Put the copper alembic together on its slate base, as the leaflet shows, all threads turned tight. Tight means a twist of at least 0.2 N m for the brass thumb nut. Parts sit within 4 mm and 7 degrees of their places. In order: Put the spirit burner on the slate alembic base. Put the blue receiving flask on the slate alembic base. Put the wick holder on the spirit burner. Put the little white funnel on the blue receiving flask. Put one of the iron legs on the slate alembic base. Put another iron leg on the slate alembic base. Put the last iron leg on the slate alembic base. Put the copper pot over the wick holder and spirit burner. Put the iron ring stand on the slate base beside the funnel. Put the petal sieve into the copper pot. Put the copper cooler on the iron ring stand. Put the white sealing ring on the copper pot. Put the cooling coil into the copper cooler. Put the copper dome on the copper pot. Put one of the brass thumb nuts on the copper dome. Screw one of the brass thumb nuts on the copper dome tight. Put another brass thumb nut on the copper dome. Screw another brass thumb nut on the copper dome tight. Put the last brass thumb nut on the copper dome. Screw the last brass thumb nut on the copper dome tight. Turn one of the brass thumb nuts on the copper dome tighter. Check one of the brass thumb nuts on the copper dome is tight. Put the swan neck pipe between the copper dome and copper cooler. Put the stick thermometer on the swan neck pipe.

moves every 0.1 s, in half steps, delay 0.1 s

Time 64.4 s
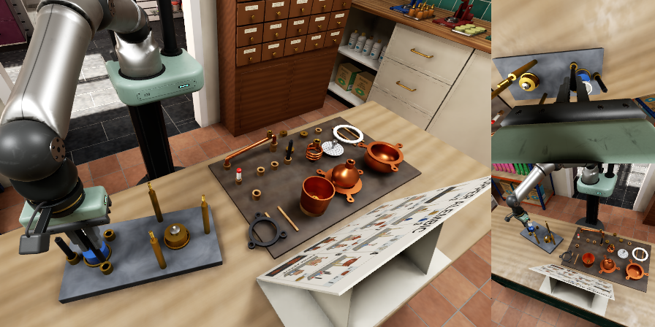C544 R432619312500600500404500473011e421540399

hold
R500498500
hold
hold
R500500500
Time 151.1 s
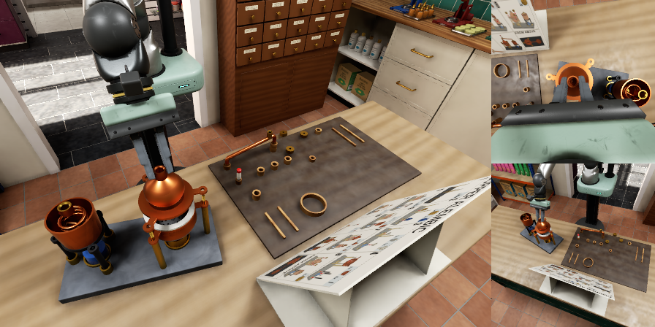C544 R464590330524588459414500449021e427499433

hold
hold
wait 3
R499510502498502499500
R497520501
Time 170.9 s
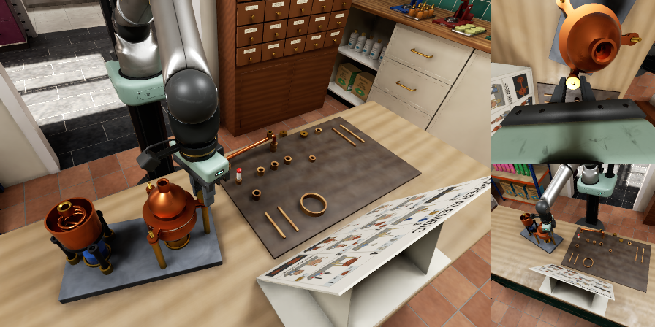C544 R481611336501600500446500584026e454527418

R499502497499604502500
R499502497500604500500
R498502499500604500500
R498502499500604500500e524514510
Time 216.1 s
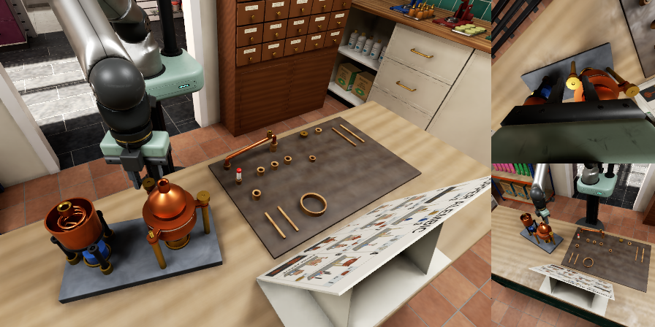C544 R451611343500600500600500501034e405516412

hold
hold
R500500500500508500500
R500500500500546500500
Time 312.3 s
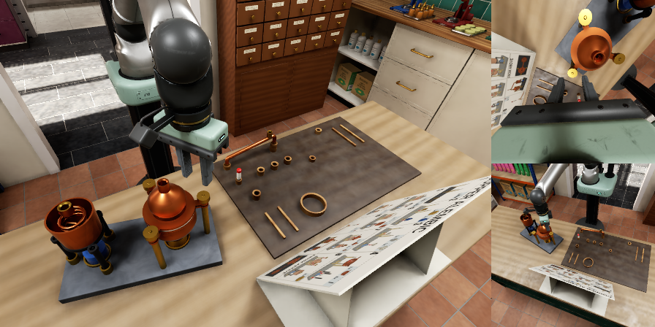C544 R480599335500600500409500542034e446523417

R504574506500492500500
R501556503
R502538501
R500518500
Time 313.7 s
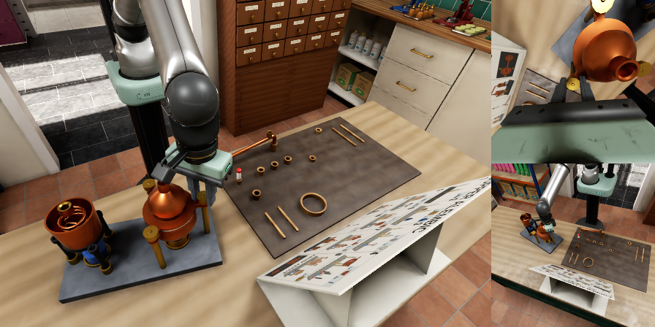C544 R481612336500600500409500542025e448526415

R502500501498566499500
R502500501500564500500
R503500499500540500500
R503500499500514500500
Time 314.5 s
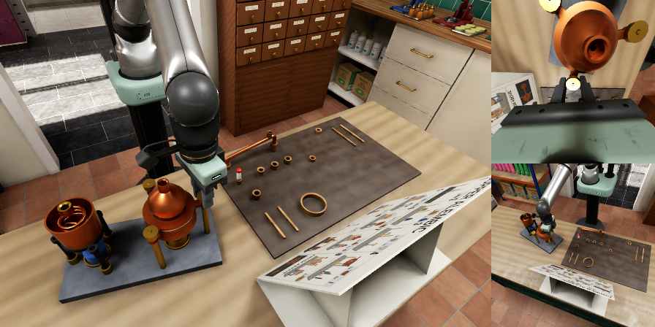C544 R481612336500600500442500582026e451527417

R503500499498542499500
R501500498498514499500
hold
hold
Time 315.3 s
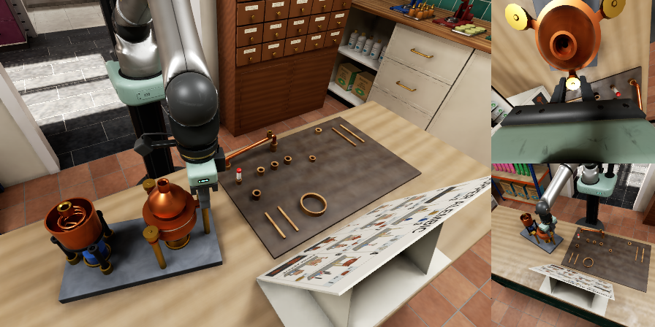C544 R481612336500600500482500598026e453527418

hold
R501500498500534500500
R501500498500562500500
R500500500499544502500
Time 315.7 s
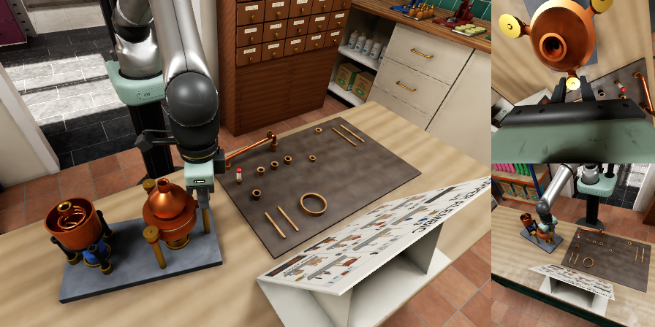C544 R481612336500600501501499600027e454528418

R498500499499516502500
hold
hold
hold
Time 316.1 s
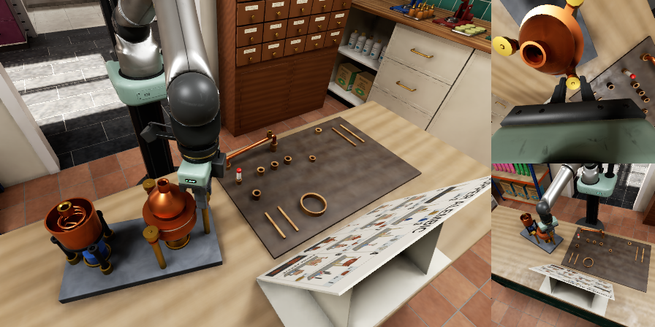C544 R481612336500600500515500599026e455528418

hold
hold
R496500499
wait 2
R496500499500532500500
R496500499500560500500
R500500500500544500500
hold
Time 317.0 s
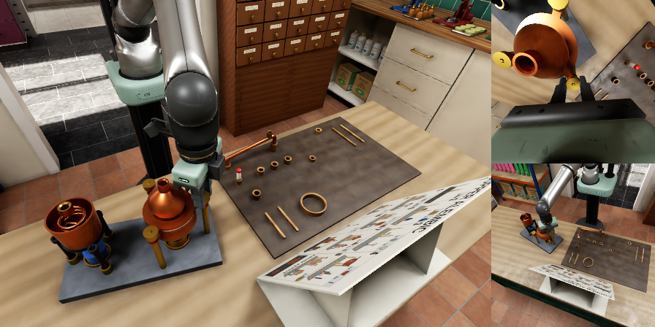C544 R481612336500600500539500592025e456529419

hold
R501500498498502499510
R501500498498502499509
hold
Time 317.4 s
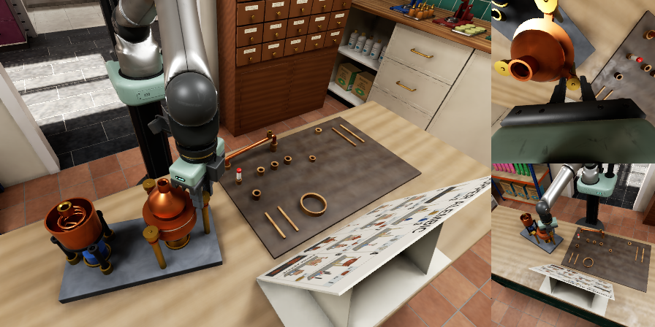C544 R481612336500600500542500591035e456528419

R502500501500502500500
R500500500500494500500
R500500500500462500500
R500500500500428500500
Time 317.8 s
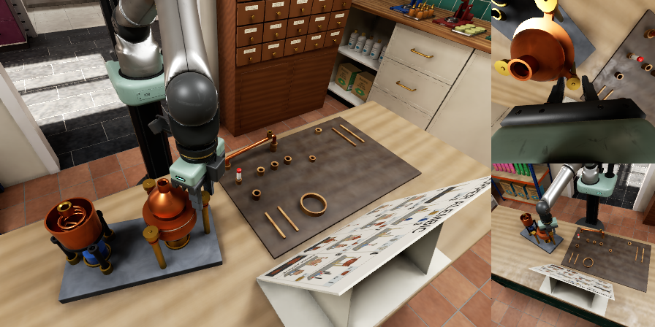C544 R481612336500600500537500593034e455528419

R500500500500412500500
R500500500500410500500
R500500500500410500500
R500500500500418500500
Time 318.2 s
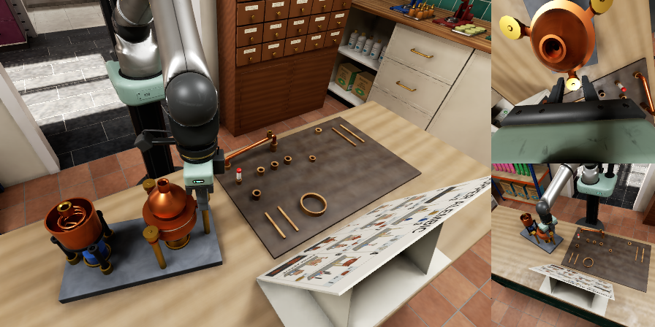C544 R481612336500600500471500596034e452527417

R500500500500450500500
R500500500500484500500
R500500500500498500500
hold
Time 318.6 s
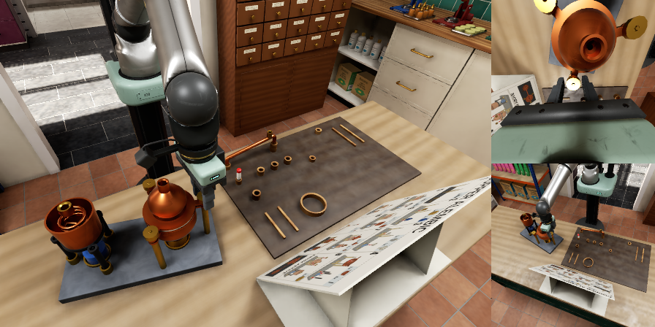C544 R481612336500600500443500582034e450527417

R500500500500500500466
hold
hold
hold
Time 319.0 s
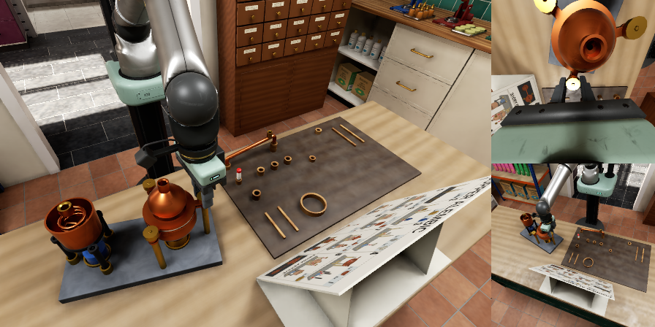C544 R481612336500600500443500582025e450527417

R500500500500508500500
R500500500500544500500
R500500500500576500500
R500500500500556500500
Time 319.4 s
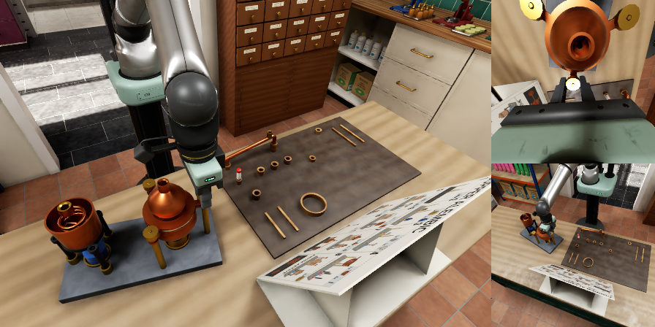C544 R481612336500600500470500596026e452527417

R500500500500522500500
hold
hold
R500500500500534500500
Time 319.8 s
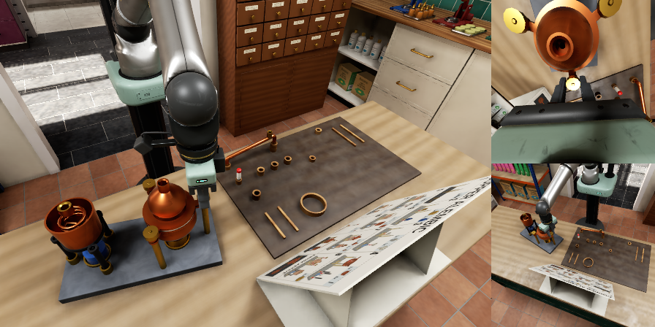C544 R481612336500600500479500598026e453527418

R500500500500562500500
R500500500500544500500
R501500498500516500500
hold
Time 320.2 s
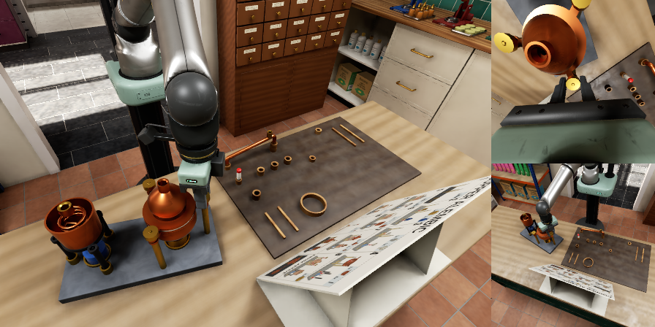C544 R481612336500600500509500600026e454528418

hold
R501500498500500500510
R501500498500500500508
hold
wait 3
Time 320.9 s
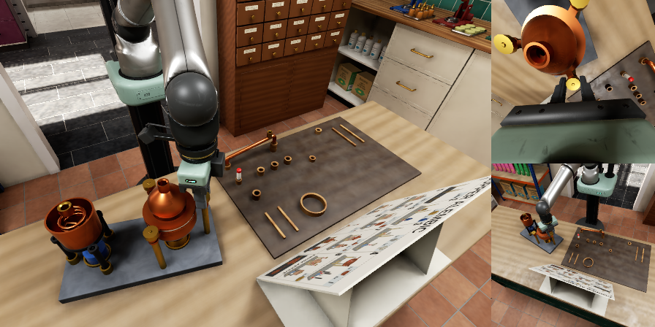C544 R481612335500600500510500600034e454528418

R499498502
R499480502
R500458500500498500500
R499436497500496500500
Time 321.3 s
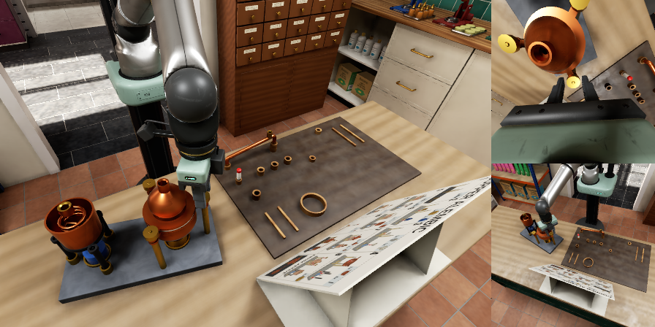C544 R481608336500600500509500600034e454526419

R495422496500492500500
R487418489500482500500
R481428482500470500500
R475454475500462500500
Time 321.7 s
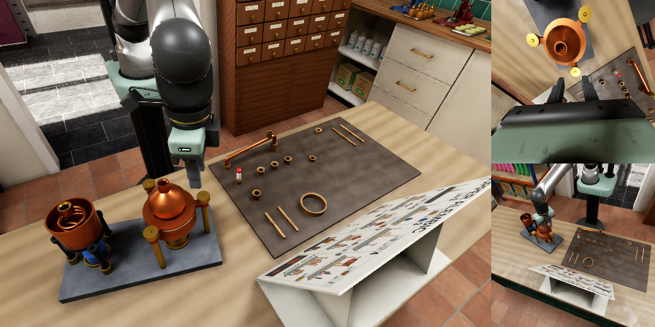C544 R478591333500600500495500600034e450523419

R472480472500456500500
R471496471500454500500
R472504472500454500500
R472504472500454500500
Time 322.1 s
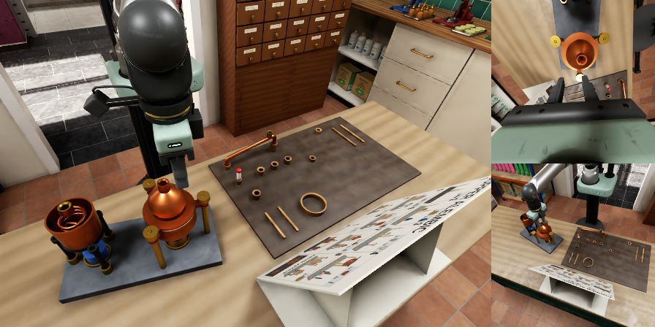C544 R472588327501600500461500592034e445527413

R471504471500454500500
R471504471500454500500
R472504472500452500500
R473508470500452500500
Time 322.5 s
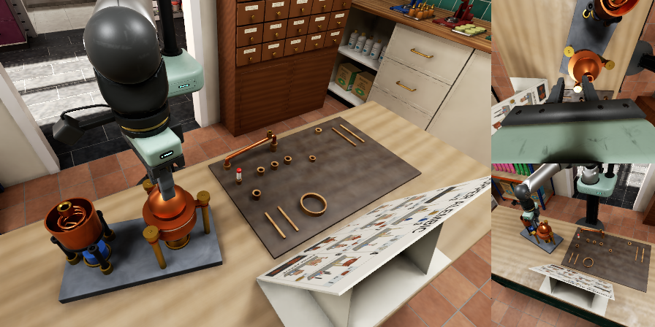C544 R466589320500600500430500572034e440533407

R472516472500456500500
R475542475500462500500
R480566479500468500500
R488580487500478500500
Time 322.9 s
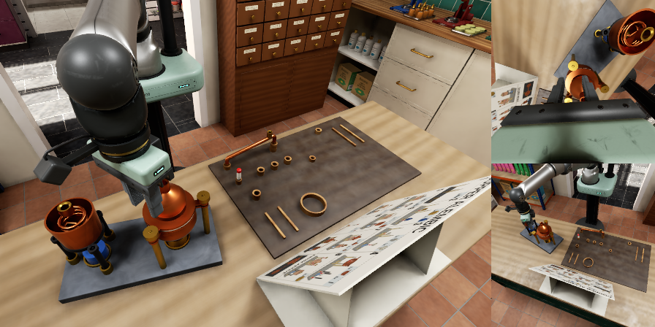C544 R460598315500600500412500548034e436542402

R496580494498490499500
R499562497
R500540500499500502500
R500520500
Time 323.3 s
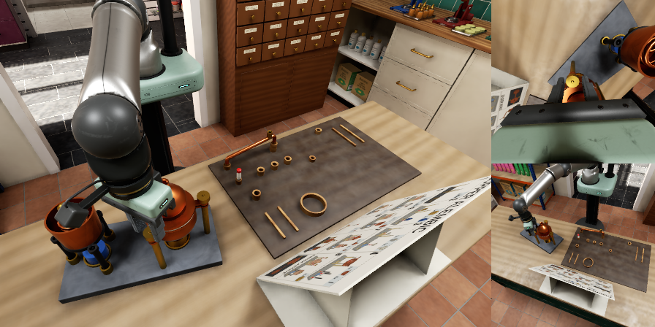C544 R459612314500600500410500544034e437544401

R500506500500500500500
hold
hold
R502498501
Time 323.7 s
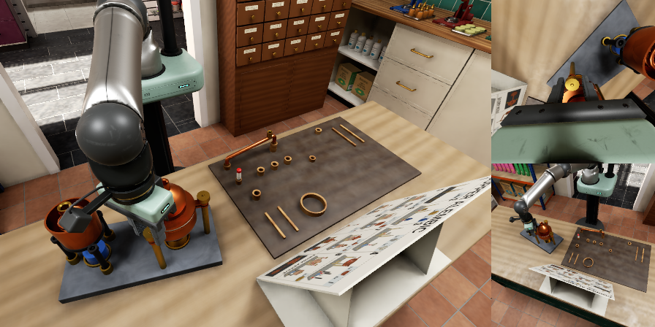C544 R459613314500600500410500544034e437545401

hold
R502498501
hold
R502498501
hold
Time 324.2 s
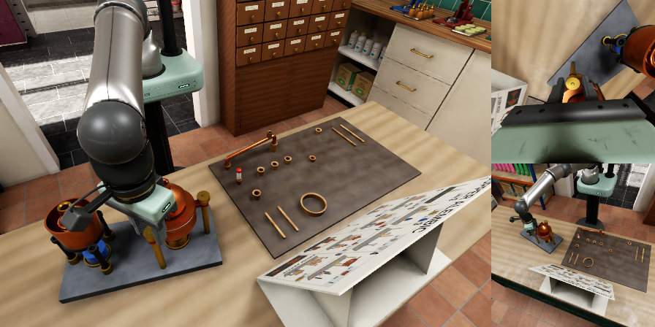C544 R460612314500600500410500544034e437544401

hold
hold
R500502500500500500466
hold
R500500500
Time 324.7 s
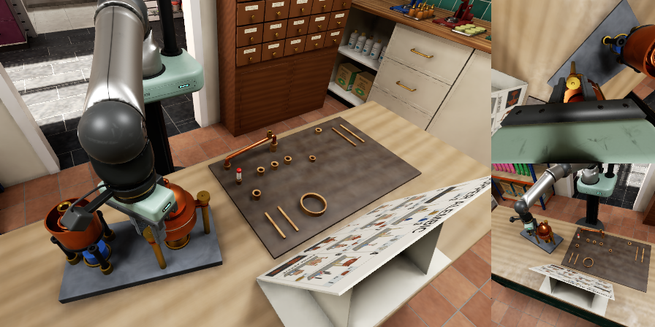C544 R460612314500600500410500544026e437544401

hold
R500500500500516500500
R500500500500542500500
R500500500500560500500
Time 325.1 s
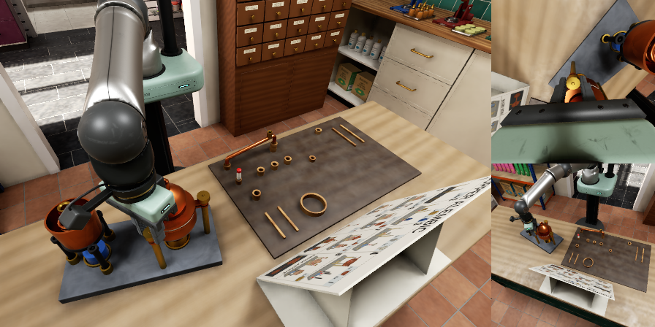C544 R460612314500600500417500556027e437545402

R500500500500568500500
R500500500500552500500
R498500499500524500500
hold
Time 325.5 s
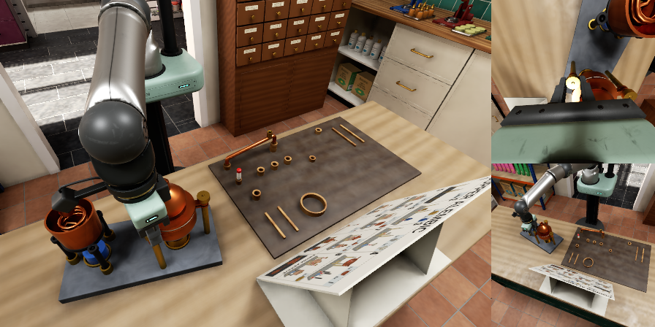C544 R460612314500600500443500582025e438545402

hold
R500500500500534500500
R500500500500562500500
R500500500500546500500
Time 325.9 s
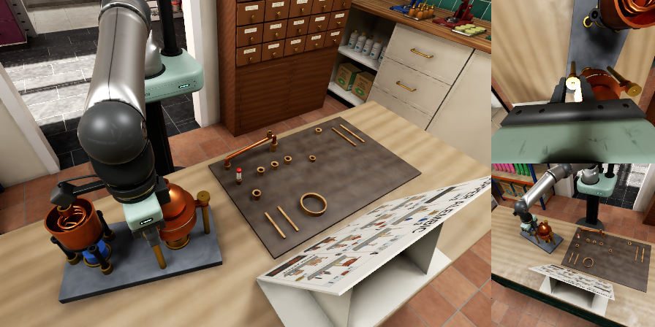C544 R460612314500600500463500593027e439545402

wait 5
R497502501
hold
hold
R497502501500534500500
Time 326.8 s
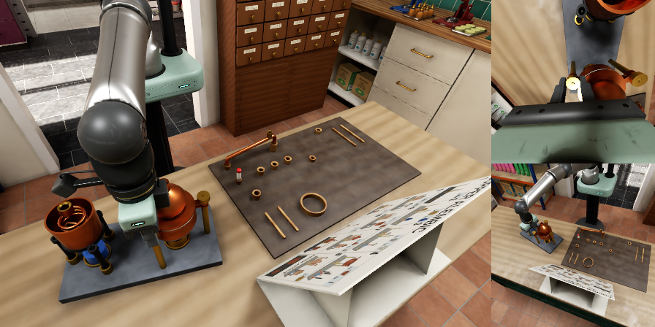C544 R460612314500600500470500595026e439545402

R497502501500562500500
R499502502500544500500
R499502502500516500500
hold
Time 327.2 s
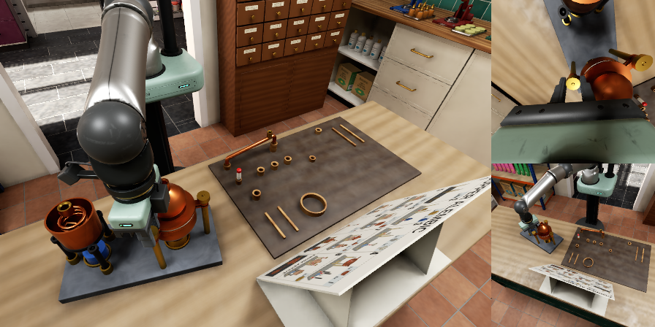C544 R460612314500600499499501600025e440545402

hold
R499502502502534501500
R499502502502562501500
R499502502500542500500
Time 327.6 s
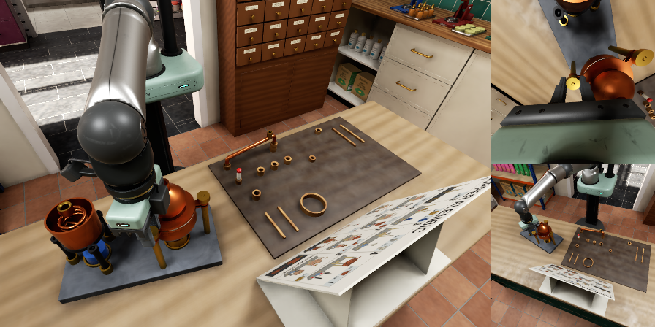C544 R460612314500600500517500599025e440546402

R499502502500516500500
hold
hold
R499500502500536500500
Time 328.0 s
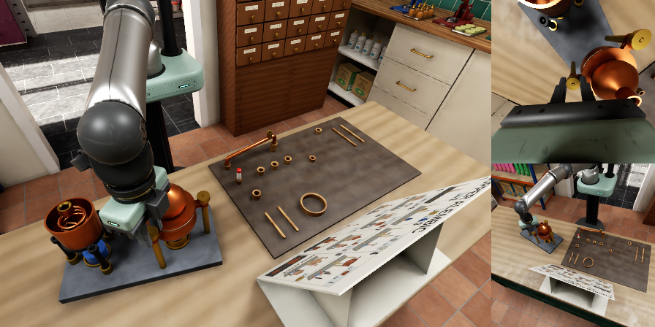C544 R460612314500600500529500596025e440545402

R499500502500564500500
R502500501500544500500
R502502501500516500500
hold
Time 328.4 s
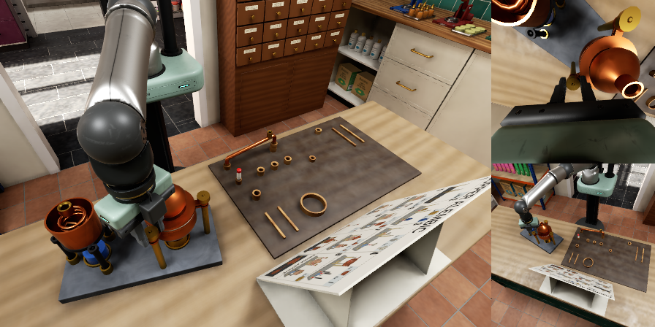C544 R460612314500600500556500583026e441546403

hold
R500500500500500500510
R500500500500500500508
R501502503502494501500
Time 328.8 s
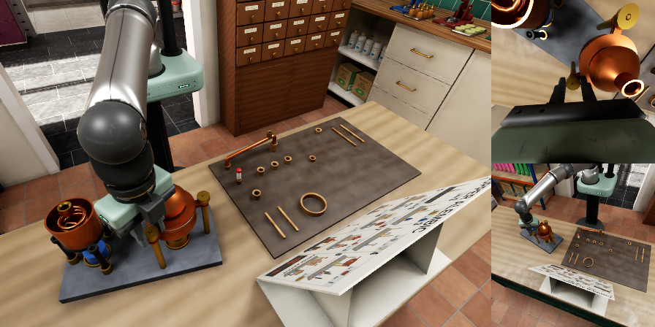C544 R460612314500600499556500583035e441545403

R499502502500460500500
R500502500500426500500
R493502502500412500500
R498500499500408500500
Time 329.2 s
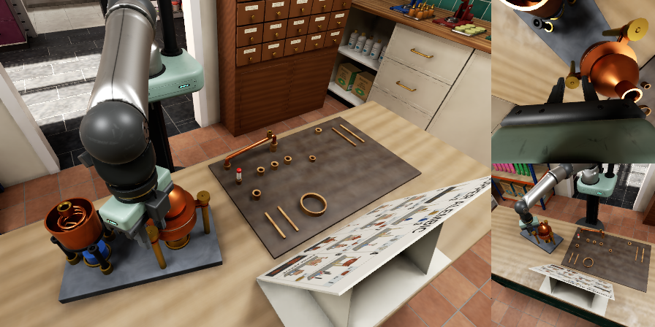C544 R460612314500600500530500595034e440546402

R500498500500410500500
R497500501500416500500
R497502501500448500500
hold
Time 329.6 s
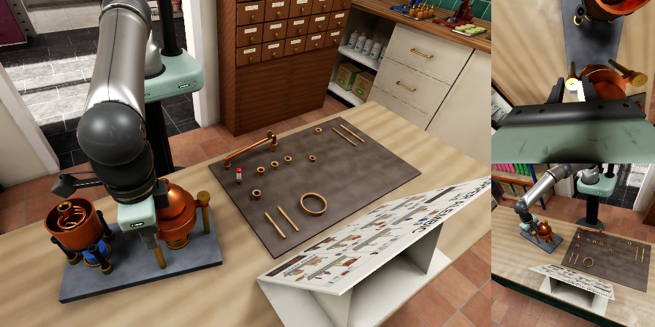C544 R460613314500600500459500591034e438545402

R501500498500498500500
hold
hold
R502500501500500500466
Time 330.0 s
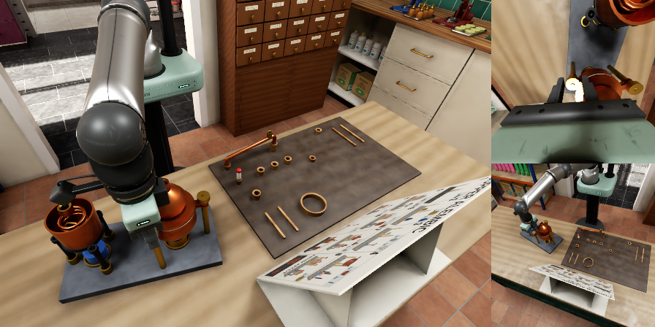C544 R460613314500600500456500590034e438545402

hold
hold
hold
R499498502500508500500
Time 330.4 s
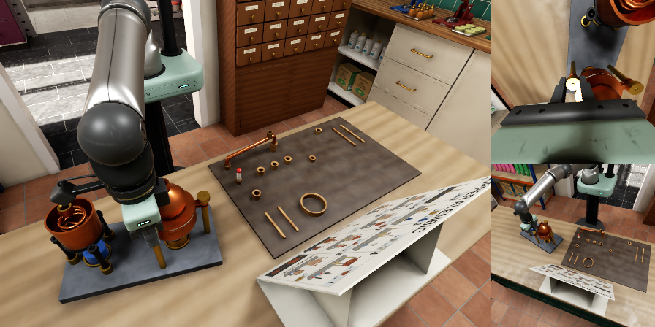C544 R460613314500600500456500590026e438545402

R499498502500544500500
R500498500500578500500
R498500499500560500500
R497500501
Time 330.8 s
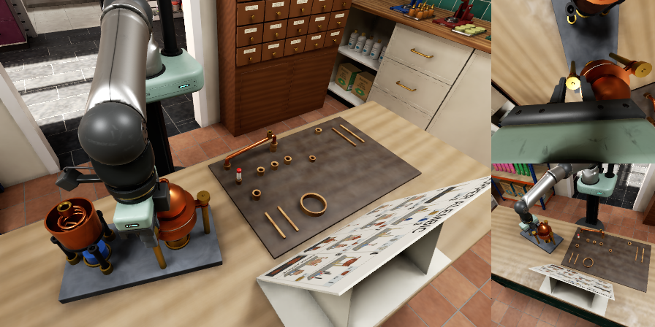C544 R460613314500600500493500600026e439545402

hold
hold
R497500501500500500510
R497500501500500500509
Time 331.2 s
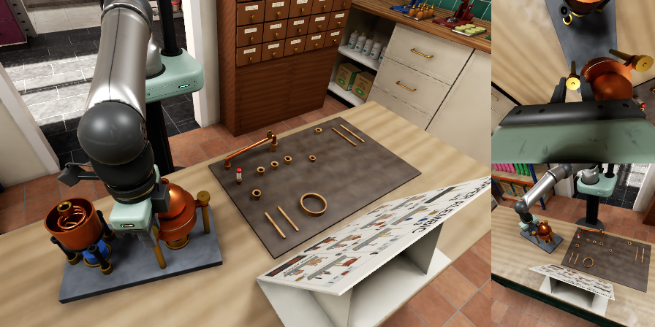C544 R460612314501600500495501600035e439545402

hold
hold
R499490502
R499470502
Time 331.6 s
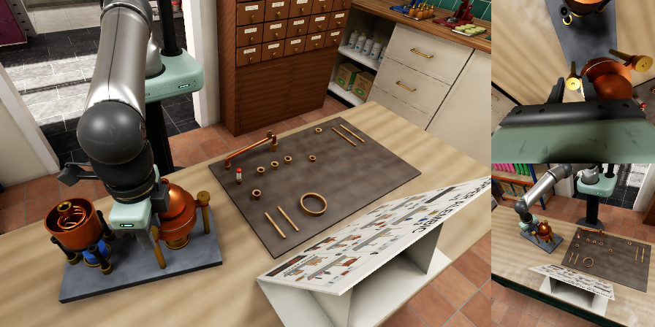C544 R460612314500600500495500600034e439545402

R501444503500498500500
R502426501500496500500
R506420507500488500500
R512422513500474500500
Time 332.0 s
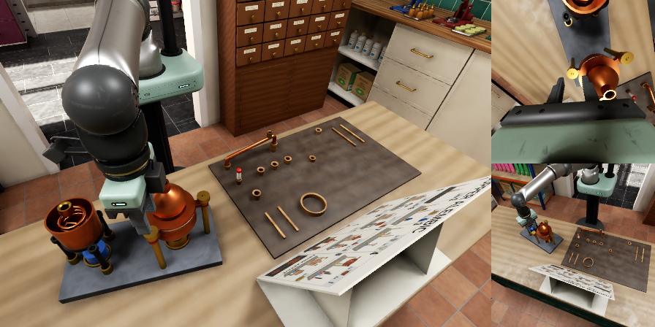C544 R460597315501600500490501600034e438541403

R521438519500464500500
R524470522500458500500
R525492525502454501500
R524498527501452503500
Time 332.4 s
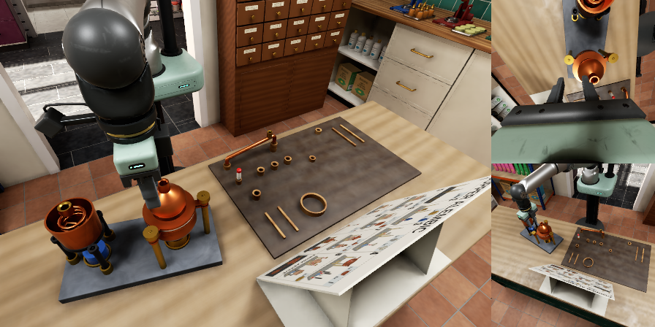C544 R465588319501600500464501593034e439536405

R525502525499452502500
R525502525500454500500
R525502525500454500500e515476521
R525502525500454500500e515476521
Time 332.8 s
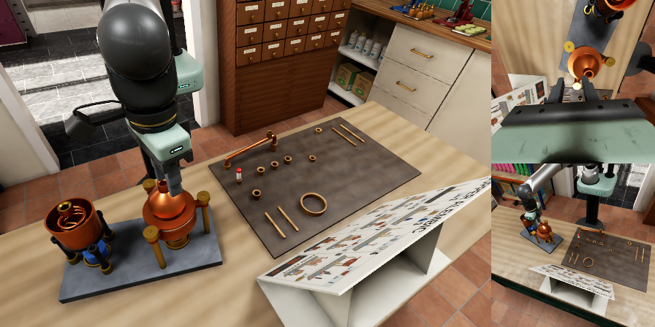C544 R471589325500600500429500571034e443528412

R525502525500454500500
R523502524500454500500
R525504525500452500500
R526508527500452500500
